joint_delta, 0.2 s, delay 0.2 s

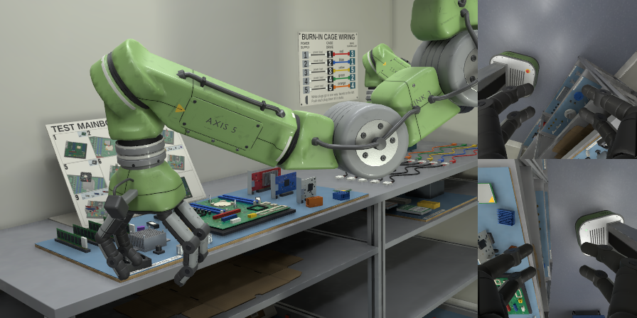R joints 45 -23 79 52 127 149 -90, 363 -440 1001, 4 14 -99, -97 23 -1, 64, tips 18 -40 141, 18 40 141, -18 40 141, -18 -40 141. L joints 45 -17 65 66 115 164 -102, 362 443 999, 5 -15 -99, 97 24 1, 64, tips 18 40 141, 18 -40 141, -18 -40 141, -18 40 141. Torso joints 815. Base. Camera -110 991 1258, 52 -84 -16, -85 -52 -4

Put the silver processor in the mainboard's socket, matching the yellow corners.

R502498500502501499499501t500500501i500501500m500501500r500500500 L499499502500499500500501t500500500i500500500m500500500r500500500 B574476455
